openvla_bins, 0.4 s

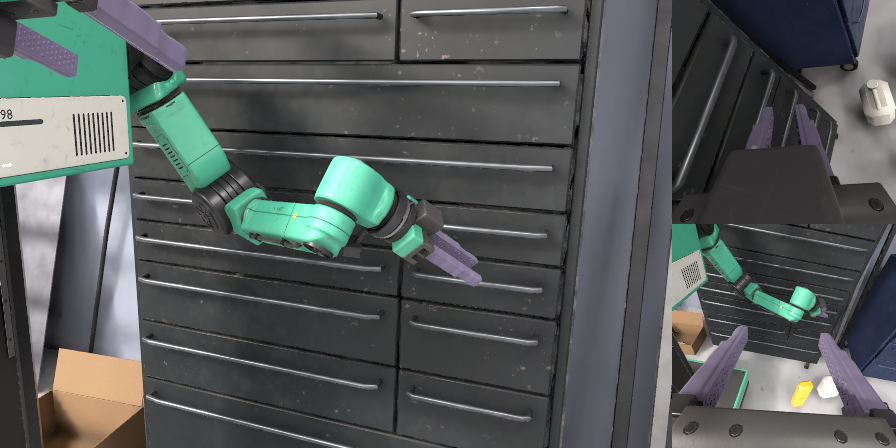R -157 -118 438, 29 13 95, 95 3 -30, 80. L 189 63 878, 76 48 44, 0 68 -73, 24. Camera 351, 1 -97 -22

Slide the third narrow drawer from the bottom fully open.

128 127 129 128 128 128 255 128 128 128 128 128 128 76
